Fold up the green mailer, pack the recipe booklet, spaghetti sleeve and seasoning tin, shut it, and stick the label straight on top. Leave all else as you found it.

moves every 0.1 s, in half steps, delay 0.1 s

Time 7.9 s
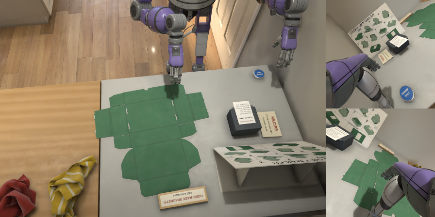C563 R514722412500600500498500400096t515488623i521606624m504606625r487607622e470702490 L630713427500600500502500600096t515512623i521394624m504394625r487393622e628697517

hold
B501499497
B505496489
B511492478
B517488467
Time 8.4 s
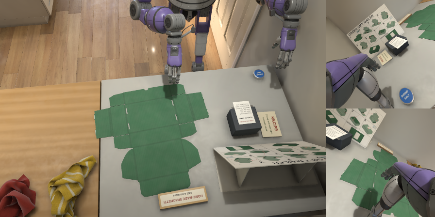C563 R509722411500600500495500400096t515488623i521606624m504606625r487607622e467702490 L626713423500600500505500600096t515512623i521394624m504394625r487393622e626697512

B522484456
B526480447
B530477440
B533474432
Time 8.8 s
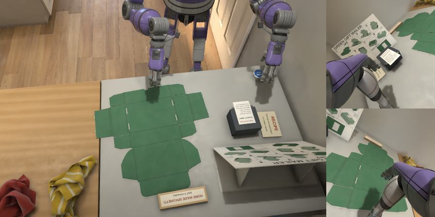C563 R488722406500600500483500401096t515488623i521606624m504606625r487607622e459702490 L606713403500600500518500598096t515512623i521394624m504394625r487393622e619697496

B535473427
B537471422
B539469419
B538469420
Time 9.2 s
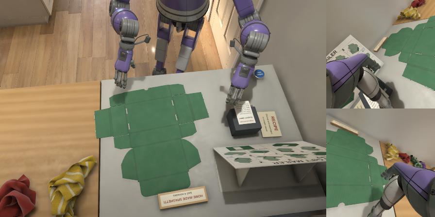C563 R451722405500600500462500408096t515488623i521606624m504606625r487607622e441702493 L566713376500600500539500592096t515512623i521394624m504394625r487393622e599697465

B539469419
B538470421
B536471425
B533473431
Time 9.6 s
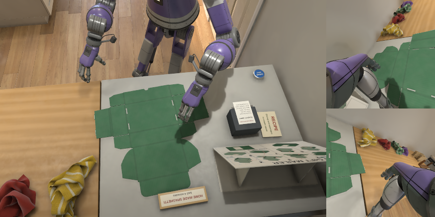C563 R408722414500600500439500421096t515488623i521606624m504606625r487607622e419702504 L510713357500600500561500579096t515512623i521394624m504394625r487393622e562697431

B529477439
B526480445
B521484456
B517488465
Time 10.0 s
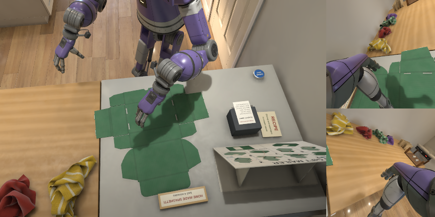C563 R383722426500600500427500432096t515488623i521606624m504606625r487607622e409702512 L475713353500600500573500568096t515512623i521394624m504394625r487393622e538697417

B512492476
B507496487
hold
hold
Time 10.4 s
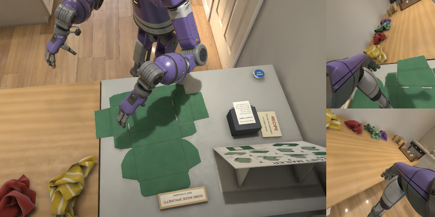C563 R376722430500600500424500435096t515488623i521606624m504606625r487607622e406702515 L464713352500600500576500564096t515512623i521394624m504394625r487393622e531697414

hold
hold
hold
hold
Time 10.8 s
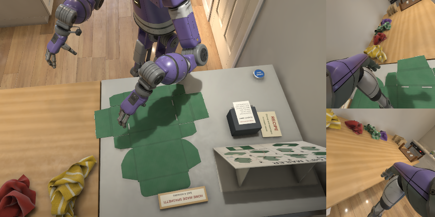C563 R376722430500600500424500435096t515488623i521606624m504606625r487607622e406702515 L465713352500600500576500565096t515512623i521394624m504394625r487393622e531697414

hold
R500498500 L500498500
R500496500
Re494510494 L500496500e501506494
R500498500e492522491 Le501514490
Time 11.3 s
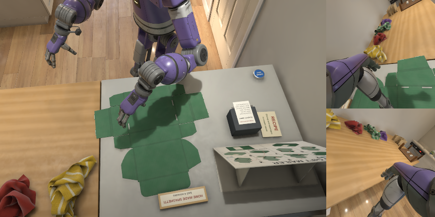C563 R376721430500600500424500435096t515488623i521606624m504606625r487607622e405703514 L465712352500600500576500565096t515512623i521394624m504394625r487393622e531697413

Re489532486 L500498500e501520483
Re484534482 Le500522478
R499496498e483538478 Le499526477
Re481542474 Le500530474
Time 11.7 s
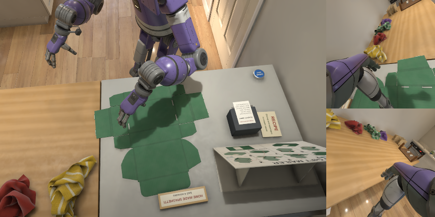C563 R376722430500600500424500435096t515488623i521606624m504606625r487607622e404708512 L465713352500600500576500564096t515512623i521394624m504394625r487393622e531701411

Re481546470 Le499530469
Re479544468 L499498498e499530469
R500500500e479544468 Le497530469
Re481540467 L500500500e497528469
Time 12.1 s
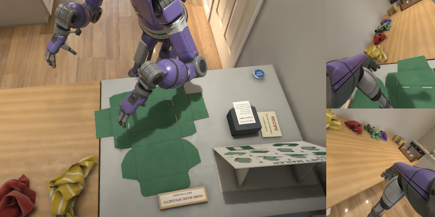C563 R376721430500600500424500435096t515488623i521606624m504606625r487607622e400717506 L465713352500600500576500565096t515512623i521394624m504394625r487393622e531707405

Re482536469 Le498526471
Re484528472 Le498520475
R500502500e489522479 Le499516479
Re492516484 L500502500e499512487
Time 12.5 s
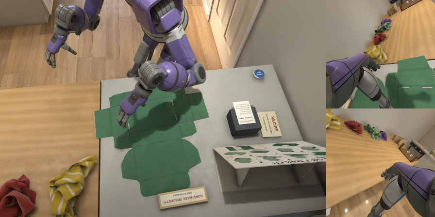C563 R376722430500600500424500435096t515488623i521606624m504606625r487607622e395726499 L465713352500600500576500565096t515512623i521394624m504394625r487393622e530713398

R500504500 Le500508493
R500502500
hold
hold
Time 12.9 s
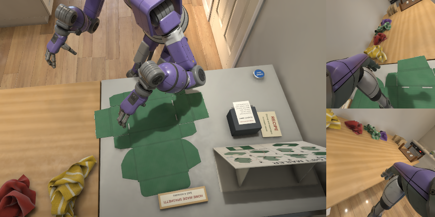C563 R376722430500600500424500435096t515488623i521606624m504606625r487607622e395727498 L465713352500600500576500564096t515512623i521394624m504394625r487393622e530714397

hold
hold
L524510468500488500500t500497501i500503501m500503500r500503500
L549518433500474500500t500492501i500508501m500509500r500509500
L563522417500468500500t500496501i500504501m500501500r500506500
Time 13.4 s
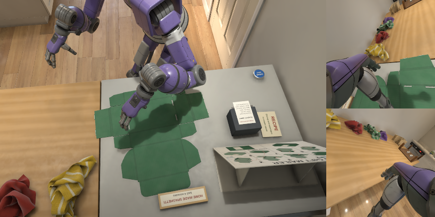C563 R376722430500600500424500435096t515488623i521606624m504606625r487607622e395727498 L468714348500600500572500569096t515510624i521396625m504396625r488395622e530714397

L561522418498470501500t500479503i500511502m500507500r500507500
L562522415497470499500t500496500i500503500m500504500r500503500
L562522415497468499500i500503499r500503500
L561520418497468499500t500497500i500501500m500503500
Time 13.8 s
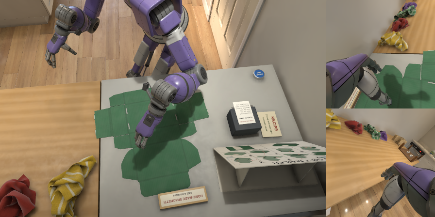C563 R376722430500600500424500435096t515488623i521606624m504606625r487607622e395727498 L482719327500600500553501585080t515499625i521405626m504403625r488403622e532713397

L561520418497468499500t501474499i499514501m500509500
L561518418497470499500t500502499i500499500m500501500
L562520415497470499500
L562520415497468499500
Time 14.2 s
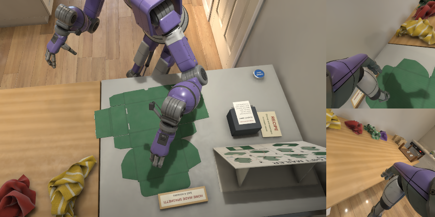C563 R376722430500600500424500435096t515488623i521606624m504606625r487607622e395727498 L495723309499600499532501595073t515495625i521407626m504406625r488404622e531710392

L560520419497468499500
L558520417497468499500
L556526417497470499500t500501500
L545538419497468499500
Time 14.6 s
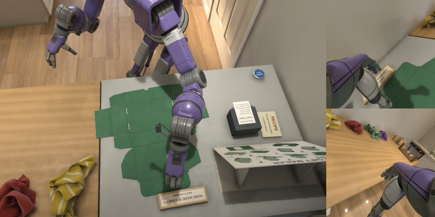C563 R376722430500600500424500435096t515488623i521606624m504606625r487607622e395727498 L508728292499600499510501599081t515501624i521405626m504405625r488404622e528704385

L533550422497468499500
L523562421497468499500
L516564425496470498500
L509540454496482498500
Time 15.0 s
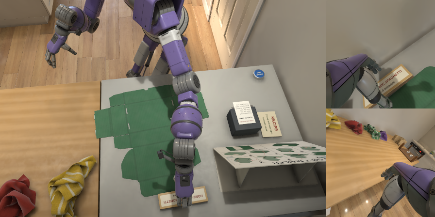C563 R376722430500600500424500435096t515488623i521606624m504606625r487607622e395727498 L513740276500600499487501599081t515501624i521405626m504405625r488404622e517698375

L501512483
hold
hold
L510534505500498500500
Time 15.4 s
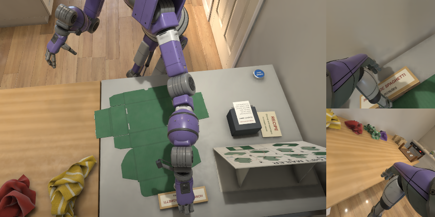C563 R376722430500600500424500435096t515488623i521606624m504606625r487607622e395727498 L513742274500600498485502599081t515501624i521405626m504405625r488404622e515697373

L518564510
L513562509
L504536502
L500518500
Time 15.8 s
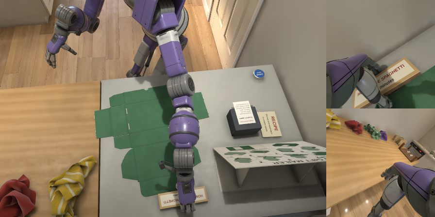C563 R376722430500600500424500435096t515488623i521606624m504606625r487607622e395727498 L516752275500600498484502599081t515501624i521405626m504405625r488404622e515699375

hold
hold
Lt500493501i500504500m500506500r500506500
Lt500487501i500510500m500511500r500511500
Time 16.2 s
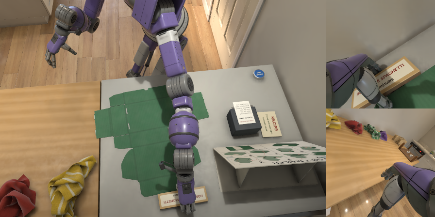C563 R376722430500600500424500435096t515488623i521606624m504606625r487607622e395727498 L516752275500600498484502599081t515502624i521406626m504406625r488406622e514699374

Lt500486501i500510500m500512500r500512500
Lt500487500i500510500m500512500r500512500
Lt500487500i500510500m500499500r500505500
Lt500487500i500504500r500505500
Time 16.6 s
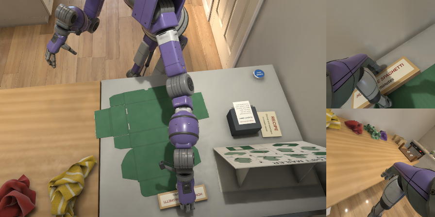C563 R376722430500600500424500435096t515488623i521606624m504606625r487607622e395727498 L516752275500600499484501599065t515498624i521418626m504418626r488419622e514698374

Lt500486500i500498499r500499500
Lr500499500
Lt501493501i500503500m500502500r500501500
Lt501486500i500509500m500506499
Lt501478499i500514499m500508499r500503500
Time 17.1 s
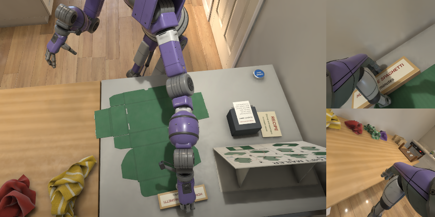C563 R376722430500600500424500435096t515488623i521606624m504606625r487607622e395727498 L516752275500600499484501599064t515496624i521417625m504415625r487418622e514699374

Lt502475498i500513498m500506499r500503500
Lt502476497i499515498m500506499r500503499
Li499515498m500507499r500504499
hold
Li500515498r500503500
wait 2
L500494500
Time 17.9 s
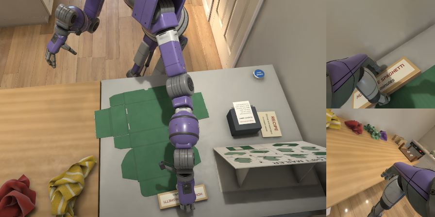C563 R376722430500600500424500435096t515488623i521606624m504606625r487607622e395727498 L516752275500600498484502599055t515490624i521420625m504420625r487421622e514698374

R501500497500498500500t500502501i500498501m500497500r500497500 L499474503
R498500494500486500500t500508501i500492501m500492500r500492500 L496438512
R496502491500472500500t500511501i500489501m500488500r500488500 L489414531497504499500
R497504488500464500500t500507500i500494500m500489500r500490500 L480418551500516500500
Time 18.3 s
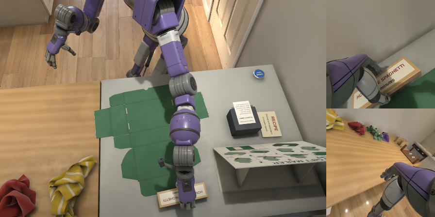C563 R376722428500600500431500428087t515496624i521597626m504598625r488598622e394726499 L515741278500600497485503599055t515490624i521421625m504421625r487421622e520701378

R497504485500464500500t500505500i500496500m500495500r500495500 L472436563500530500500e542524540
R496502483500464500500t500506501i500497500r500498500 L466448569500538500500t500477497r500503500
R497502485499464498500t500519501i500489501m500495500r500499500 L463456572503538501500
R499502487497464499500t500502500i500499500m500499500 L454466572503538501500
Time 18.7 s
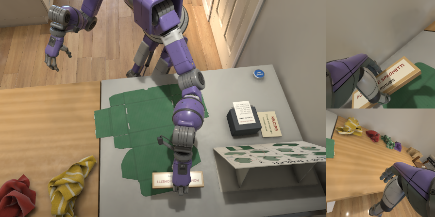C563 R375723425500600501453501412070t515506625i521591626m504592625r488593622e390725501 L508730292500600497509503600055t515490624i521421625m504421625r487421622e528706386

R496504486498464501500t500510500i500495501m500496500 L448476571503538501500
R496504486500464500500t500491499i500504499m500502500 L441486571503538501500
R497502485500464500500 L437490572501538502500
R497502485500464500500m500502500 L435494573501538502500
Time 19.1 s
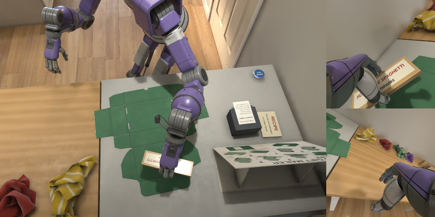C563 R375723422500600500475500403068t515507625i521590626m504591625r488593622e388723501 L498726305499600497532503595055t515490624i521421625m504421625r487421622e531709392

R496504486500466500500i500501500 L437494569503538501500
R497504485499466498500t500499500 L436494570502540499500
R497504485499464498500 L436492570500540500500
R496502486500464500500 L436494570501538502500
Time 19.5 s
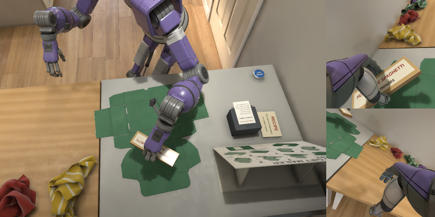C563 R374724419500600500501500400075t515502624i521592625m504592625r488593622e384721500 L485725320499600497557503582055t515490624i521421625m504421625r487421622e533712397

R496502486500464500500 L436492570503538501500
R497502485500464500500 L436492570503538501500
R497502485500466500500 L440494565501536502500
R497504485500466500500 L460496542501524502500
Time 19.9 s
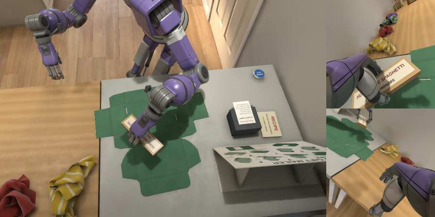C563 R373724416500600501530501405075t515502624i521592625m504592625r488593622e379716497 L470724337498600498579503561055t515490624i521421625m504421625r487421622e533713399

R497504485497464499500
R497502485497464499500
R499502487500468500500
R499502491500478500500
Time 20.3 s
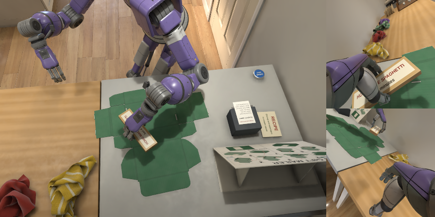C563 R373725413500600500554500416075t515502624i521592625m504592625r488593622e377712492 L469724339498600499581503558055t515490624i521421625m504421625r487421622e533713399

hold
R500500500
hold
R500498500 L500498500
R500488500501500502500e492482505 L500488500e518476495
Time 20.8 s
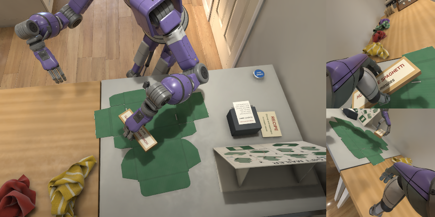C563 R373725412500600500557499418075t515502624i521592625m504592625r488593622e377711491 L469724339498600499581503558055t515490624i521421625m504421625r487421622e533713399

R500476500e483460514 L500476500e536446493
R500474500e482452516 L500474500t499477497e541434493
Re486466516 L500486500e536446496
L501500502e521472499
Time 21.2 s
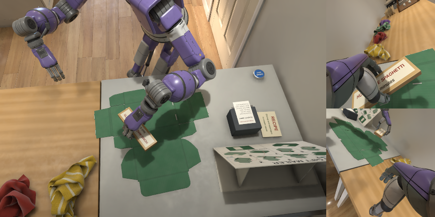C563 R373721412499600500557500418075t515502624i521592625m504592625r488593622e374705493 L469719339498600499581503558055t514490624i521421625m504421625r487421622e539704398

Le509490499
hold
hold
hold
B500500503
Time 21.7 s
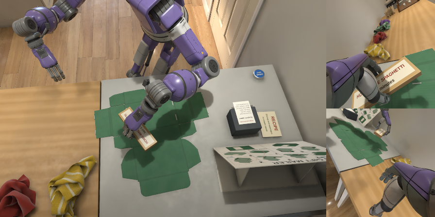C563 R373721412500600500557500418075t515502624i521592625m504592625r488593622e373703494 L469720339498600499581503558055t514490624i521421625m504421625r487421622e542700397

B500499509
B500498518
B501498528
Lt502477497r501504499 B501497538
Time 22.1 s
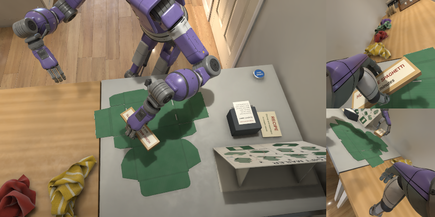C563 R375721409500600500560500420075t515502624i521592625m504592625r488593622e372703490 L474720339498600499579503561055t514490624i521421625m504421625r487421622e545701401

R500502500 B501496547
B501495553
B502494561
B502494567
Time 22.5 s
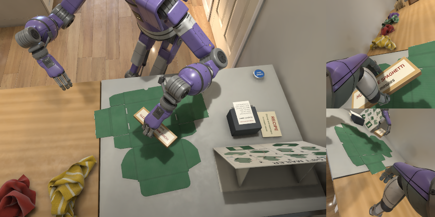C563 R386721396500600500571500429075t515502624i521592625m504592625r488593622e371703475 L493720342498600498570503572055t515491624i521421625m504421625r488421622e556701414

B502494571
B503494576
L500498500 B503493581
B503493583
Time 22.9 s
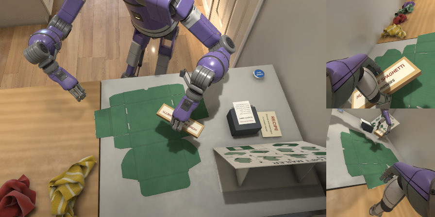C563 R401721383500600500583500444075t515502624i521592625m504592625r488593622e372703459 L517720349498600498555503583055t515491624i521421625m504421625r488421622e564701429

B502493583
B502493582
B502493581
B503493580
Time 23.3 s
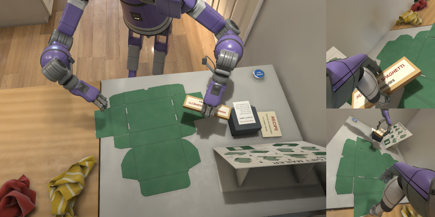C563 R429721368500600500595500468075t515502624i521592625m504592625r488593622e381703431 L550720367499600497530503595055t515491624i521421625m504421625r488421622e574701461

B503493577
B502493571
B502494567
B502495561
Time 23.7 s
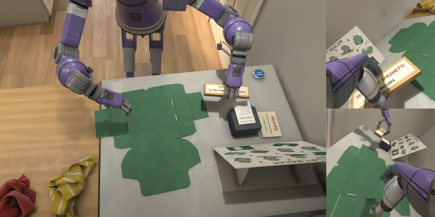C563 R454721362500600500600500490075t515502624i521592625m504592625r488593622e392703414 L571720388499600497508503600055t515491624i521421625m504421625r488421622e574701484

B501495553
B501496547
B501497538
B501498530
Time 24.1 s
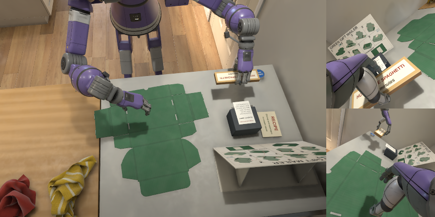C563 R471721362500600500600500506075t515502624i521592625m504592625r488593622e402703404 L583719405500600497493503600055t515491624i521421625m504421625r488421622e571701500

B500498519
B500499510
hold
hold
